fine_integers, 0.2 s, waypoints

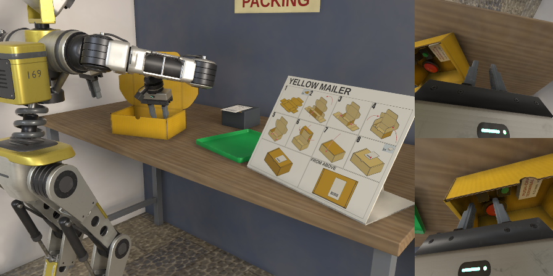R 403 -146 64, 25 5 -97, -19 98 0, 40. L 358 139 139, 20 -6 -98, 27 96 0, 26. Base. Camera -771 -1086 438, 81 51 -29, 53 -85 -1
40281,-14575,6381,-2702,28686,342,4003,35794,13873,13889,3943,29067,-439,2646,0,0,0

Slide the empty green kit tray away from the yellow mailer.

40279,-14558,9280,-1949,28743,243,4003,35797,13868,13885,3944,29069,-439,2646,-4,4,1
